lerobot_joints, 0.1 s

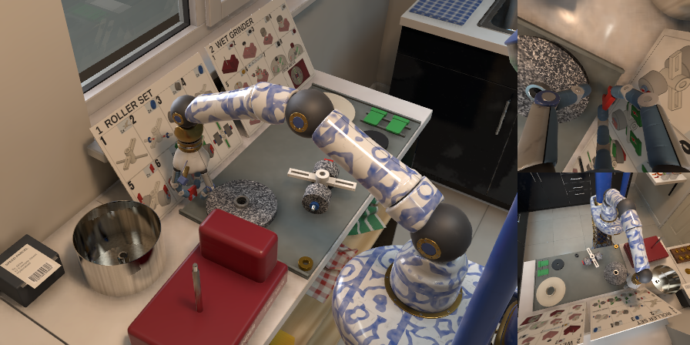R joints 6 59 9 57 -9 64 8, 673 -11 926, 0 0 -100, 100 -9 0, 32, tips 0 -30 146, 18 10 147, -19 10 147. Torso joints 587. Base. Camera -31 801 1961, 39 -63 -67, -84 -54 1
{"j1.pos": 5.5, "j2.pos": 59.4, "j3.pos": 9.3, "j4.pos": 57.3, "j5.pos": -8.8, "j6.pos": 64.2, "j7.pos": 8.3, "grip.pos": 23, "thumb_x.pos": 0.0, "thumb_y.pos": -30.0, "thumb_z.pos": 146.2, "index_x.pos": 18.5, "index_y.pos": 10.3, "index_z.pos": 147.3, "middle_x.pos": -19.0, "middle_y.pos": 9.7, "middle_z.pos": 146.6, "t1.pos": 586.9, "forward.pos": 0.0, "left.pos": 0.0, "turn_left.pos": 0.0}

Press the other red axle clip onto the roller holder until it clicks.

{"j1.pos": 6.7, "j2.pos": 51.2, "j3.pos": 8.1, "j4.pos": 67.8, "j5.pos": -7.0, "j6.pos": 61.7, "j7.pos": 13.9, "grip.pos": 12, "thumb_x.pos": 0.0, "thumb_y.pos": -29.9, "thumb_z.pos": 146.2, "index_x.pos": 9.9, "index_y.pos": 9.7, "index_z.pos": 144.4, "middle_x.pos": -10.2, "middle_y.pos": 9.1, "middle_z.pos": 143.4, "t1.pos": 587.0, "forward.pos": 0.0, "left.pos": 0.1, "turn_left.pos": 0.0}
